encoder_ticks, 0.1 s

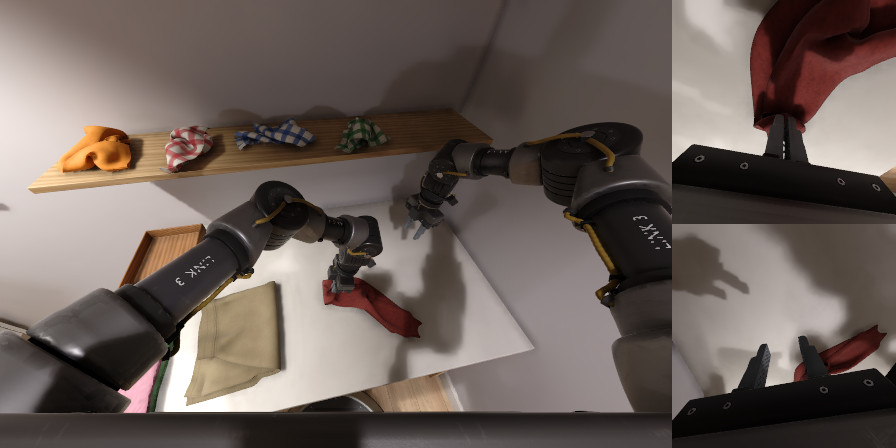R joints 94 24 -125 69 -54 22 23, 622 -261 942, -3 14 -99, -90 -44 -4, 40. L joints 79 -19 -129 62 -68 7 -90, 472 2 826, -2 25 -97, -100 -10 0, 4. Torso joints 833. Base. Head 0 48. Camera 129 -1 1527, 67 0 -74, 0 -100 0
3122,2316,623,2829,1428,2294,2315,40,2951,1828,575,2748,1270,2129,1029,4,833,0,0,2048,2047,2595

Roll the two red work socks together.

3121,2316,623,2828,1429,2294,2315,40,2944,1841,592,2754,1281,2110,1023,6,834,0,0,2048,2049,2595
